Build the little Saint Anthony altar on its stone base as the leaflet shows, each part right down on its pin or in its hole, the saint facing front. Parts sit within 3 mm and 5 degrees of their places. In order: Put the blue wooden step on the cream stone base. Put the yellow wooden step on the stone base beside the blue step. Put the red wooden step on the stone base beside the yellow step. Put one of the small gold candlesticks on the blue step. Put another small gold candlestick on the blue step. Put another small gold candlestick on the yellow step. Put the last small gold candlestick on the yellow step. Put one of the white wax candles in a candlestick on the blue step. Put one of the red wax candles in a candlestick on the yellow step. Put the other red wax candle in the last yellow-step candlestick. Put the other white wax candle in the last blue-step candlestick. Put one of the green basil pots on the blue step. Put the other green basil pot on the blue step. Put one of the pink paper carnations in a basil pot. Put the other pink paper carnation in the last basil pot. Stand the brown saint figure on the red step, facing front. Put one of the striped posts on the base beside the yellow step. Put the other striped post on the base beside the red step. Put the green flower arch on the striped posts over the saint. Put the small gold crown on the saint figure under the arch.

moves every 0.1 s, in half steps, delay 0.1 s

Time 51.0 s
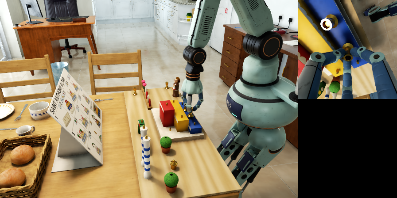C527 R543635488500600500562500422012t500487646i513508646m488507646e569489496

hold
R500502500
hold
Rt500506497i491494495m508496496
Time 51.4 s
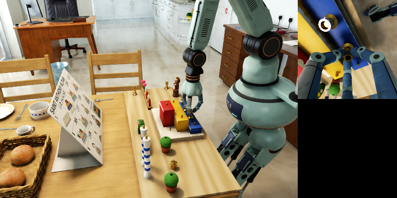C527 R543637488500600500562500422012t500487646i513507646m488507646e567490495

Rt500505498i493496496m506497497
Rt500502499i497498499m502499499
Rt500499500i501501500m499500500
Rt500497500i503502500m497501500
Rt500495500i504502500m496502500
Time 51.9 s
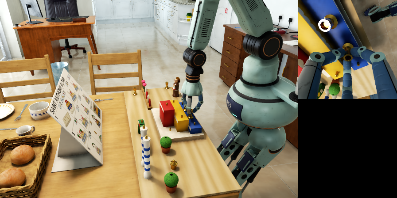C527 R543636488500600500562500422015t500486647i514508647m486508646e567490495

Rt500492500i506503500m494504500
Ri504502500m496503500
Ri502501500
hold
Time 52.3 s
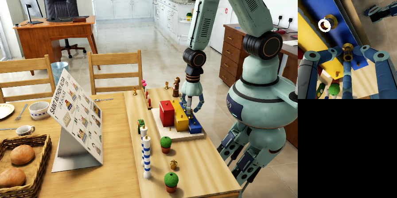C527 R543637488500600500562500422029t500478647i520511647m481511646e567490495

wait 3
R500496500
R500478500
R500460503
R497452514500504500500
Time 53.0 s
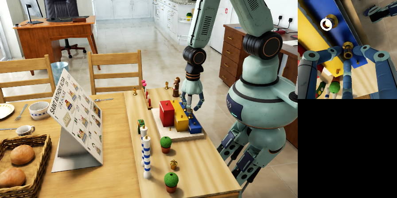C527 R542633488500600500563500422029t500477647i520511647m481511646e569489496

R493456533500506500500
R490466561500506500500
R486478585500506500500
R483488596500508500500
